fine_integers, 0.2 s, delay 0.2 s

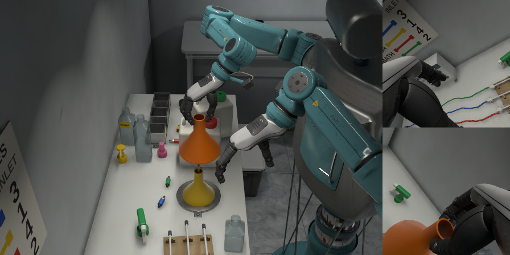R 462 -136 1099, 4 -1 -100, 100 -9 4, 28, tips 15 25 124, 21 68 126, 4 67 125. L 462 172 1175, 0 0 -100, -100 0 0, 96, tips 15 12 123, 21 -106 124, 4 -106 125. Base. Camera 776 783 1790, -24 -77 -60, -95 31 -1
46227,-13576,109943,22928,20965,395,2782,1495,2459,12430,2069,6808,12552,387,6674,12517,46175,17185,117514,22229,-22192,-12,9600,1522,1199,12310,2118,-10567,12423,410,-10621,12529,0,0,0

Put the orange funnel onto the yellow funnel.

46695,-12448,107057,22386,21568,543,1318,1620,3800,12085,2029,5840,12325,412,6227,12381,46134,17125,117533,22225,-22194,-1,9600,1522,1199,12310,2118,-10567,12423,410,-10621,12529,2,-1,1
